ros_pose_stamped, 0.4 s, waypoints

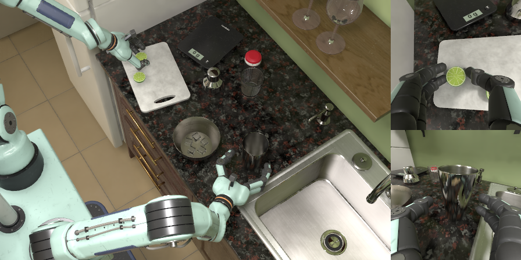R 690 -250 76, 85 46 -26, 48 -88 0, 100, tips 0 -62 177, 15 60 178, -15 60 178. L 630 337 43, 60 -1 -80, -13 -99 -9, 40, tips 0 32 177, 15 -30 178, -15 -31 178. Camera 150 -746 1533, 28 41 -87, 84 -54 1
right_pose: {position: {x: 0.6899, y: -0.2497, z: 0.0762}, orientation: {x: -0.768, y: -0.195, z: -0.590, w: 0.152}}
right_gripper: {position: 0.0999}
right_thumb: {thumb_x: 0.0000, thumb_y: -0.0622, thumb_z: 0.1769}
right_index: {index_x: 0.0152, index_y: 0.0602, index_z: 0.1779}
right_middle: {middle_x: -0.0152, middle_y: 0.0602, middle_z: 0.1779}
left_pose: {position: {x: 0.6300, y: 0.3367, z: 0.0427}, orientation: {x: -0.946, y: 0.078, z: -0.314, w: 0.022}}
left_gripper: {position: 0.0401}
left_thumb: {thumb_x: 0.0000, thumb_y: 0.0322, thumb_z: 0.1767}
left_index: {index_x: 0.0152, index_y: -0.0300, index_z: 0.1780}
left_middle: {middle_x: -0.0152, middle_y: -0.0308, middle_z: 0.1781}

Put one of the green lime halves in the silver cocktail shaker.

right_pose: {position: {x: 0.7170, y: -0.2360, z: 0.0687}, orientation: {x: -0.769, y: -0.194, z: -0.591, w: 0.149}}
right_gripper: {position: 0.0778}
right_thumb: {thumb_x: 0.0000, thumb_y: -0.0495, thumb_z: 0.1769}
right_index: {index_x: 0.0152, index_y: 0.0475, index_z: 0.1779}
right_middle: {middle_x: -0.0152, middle_y: 0.0475, middle_z: 0.1779}
left_pose: {position: {x: 0.6301, y: 0.3368, z: 0.0424}, orientation: {x: -0.946, y: 0.078, z: -0.313, w: 0.022}}
left_gripper: {position: 0.0219}
left_thumb: {thumb_x: 0.0000, thumb_y: 0.0240, thumb_z: 0.1745}
left_index: {index_x: 0.0152, index_y: -0.0244, index_z: 0.1770}
left_middle: {middle_x: -0.0152, middle_y: -0.0239, middle_z: 0.1761}
